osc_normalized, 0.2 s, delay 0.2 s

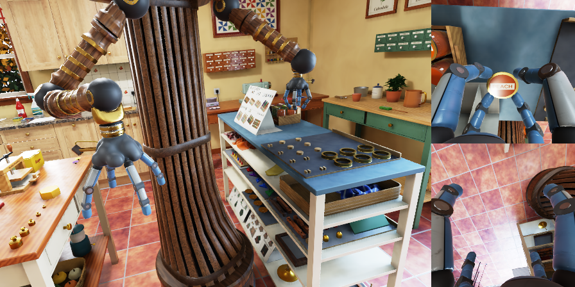R 376 -507 155, 0 0 -100, 0 100 0, 195, tips 0 -110 179, 109 0 179, 0 109 179, -109 0 179. L 184 722 157, 0 -1 -100, 95 31 -1, 63, tips 0 41 178, 42 0 178, 1 -42 179, -41 0 179. Base. Camera 1030 -733 505, -71 62 -33, 68 73 -9

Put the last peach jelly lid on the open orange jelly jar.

[0.000, 0.002, 0.001, 0.000, 0.000, 0.000, -1.00, 0.000, 0.000, 0.000, 0.000, 0.000, 0.000, 0.000, 0.000, 0.000, 0.000, 0.000, 0.000, -0.309, 0.144, 0.057, 0.001, 0.001, 0.006, 0.38, 0.000, 0.000, 0.000, 0.000, 0.000, 0.000, 0.000, 0.000, 0.000, 0.000, 0.000, 0.000, 0.000, 0.000, 0.000]
